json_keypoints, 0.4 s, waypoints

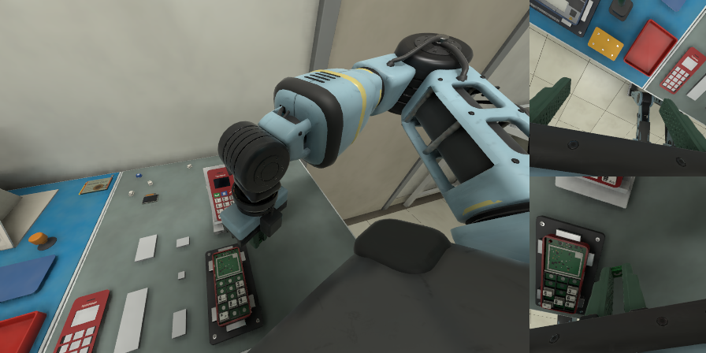R 371 -140 61, -1 0 -100, 19 -98 0, 13. L 417 365 213, 0 0 -100, 0 -100 0, 110. Base. Head -35 43. Camera 214 -47 404, 60 -42 -68, -57 -82 0
{"right": {"points": [371.4, -139.4, 181.3, 367.5, -123.8, 61.3, 373.8, -155.8, 61.3]}, "left": {"points": [416.9, 364.5, 333.2, 416.9, 299.6, 213.2, 416.8, 429.6, 213.2]}, "base": [0.0, 0.0, 0.000], "head": [-0.609, 0.751]}

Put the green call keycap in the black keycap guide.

{"right": {"points": [360.8, -93.0, 177.0, 362.1, -77.9, 57.0, 359.3, -107.5, 57.0]}, "left": {"points": [416.8, 364.5, 333.1, 416.9, 299.5, 213.2, 416.8, 429.5, 213.1]}, "base": [-0.1, 0.2, 0.000]}
